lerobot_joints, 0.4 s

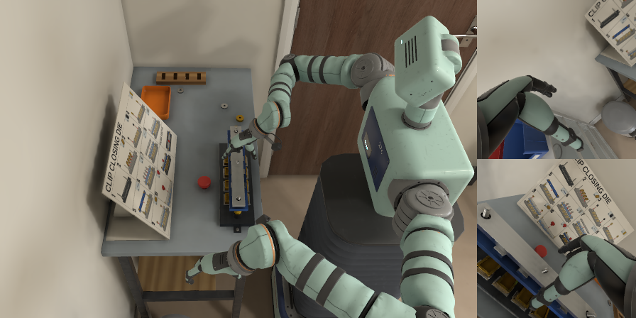R joints 45 50 -49 131 67 -113 108, 423 -140 147, 0 1 -100, 100 3 1, 60, tips 13 -10 103, 12 88 104, 5 36 63. L joints 98 93 -86 115 99 -69 69, 498 321 323, 0 0 -100, -100 0 0, 81, tips 13 10 103, 18 -89 104, 3 -90 105. Torso joints 287. Base. Camera 504 681 1195, -6 -61 -79, -100 3 5
{"right_j1.pos": 45.0, "right_j2.pos": 49.6, "right_j3.pos": -49.1, "right_j4.pos": 130.5, "right_j5.pos": 66.5, "right_j6.pos": -112.9, "right_j7.pos": 108.4, "right_grip.pos": 74, "right_thumb_x.pos": 12.7, "right_thumb_y.pos": -10.2, "right_thumb_z.pos": 103.3, "right_index_x.pos": 12.4, "right_index_y.pos": 88.4, "right_index_z.pos": 104.0, "right_middle_x.pos": 5.4, "right_middle_y.pos": 36.3, "right_middle_z.pos": 62.7, "left_j1.pos": 98.0, "left_j2.pos": 92.6, "left_j3.pos": -85.6, "left_j4.pos": 114.7, "left_j5.pos": 98.6, "left_j6.pos": -69.4, "left_j7.pos": 69.1, "left_grip.pos": 100, "left_thumb_x.pos": 12.7, "left_thumb_y.pos": 10.3, "left_thumb_z.pos": 103.3, "left_index_x.pos": 17.8, "left_index_y.pos": -89.0, "left_index_z.pos": 104.3, "left_middle_x.pos": 3.4, "left_middle_y.pos": -89.5, "left_middle_z.pos": 105.2, "t1.pos": 286.9, "forward.pos": 0.0, "left.pos": 0.0, "turn_left.pos": 0.0}

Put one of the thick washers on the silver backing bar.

{"right_j1.pos": 43.5, "right_j2.pos": 53.1, "right_j3.pos": -47.2, "right_j4.pos": 131.2, "right_j5.pos": 66.4, "right_j6.pos": -108.5, "right_j7.pos": 103.6, "right_grip.pos": 56, "right_thumb_x.pos": 12.7, "right_thumb_y.pos": 1.4, "right_thumb_z.pos": 100.2, "right_index_x.pos": 12.4, "right_index_y.pos": 78.6, "right_index_z.pos": 101.9, "right_middle_x.pos": 5.4, "right_middle_y.pos": 36.3, "right_middle_z.pos": 62.3, "left_j1.pos": 98.0, "left_j2.pos": 92.6, "left_j3.pos": -85.6, "left_j4.pos": 114.8, "left_j5.pos": 98.6, "left_j6.pos": -69.5, "left_j7.pos": 69.2, "left_grip.pos": 100, "left_thumb_x.pos": 12.7, "left_thumb_y.pos": 10.3, "left_thumb_z.pos": 103.3, "left_index_x.pos": 17.8, "left_index_y.pos": -89.0, "left_index_z.pos": 104.3, "left_middle_x.pos": 3.4, "left_middle_y.pos": -89.5, "left_middle_z.pos": 105.2, "t1.pos": 286.9, "forward.pos": 0.0, "left.pos": 0.2, "turn_left.pos": 0.0}
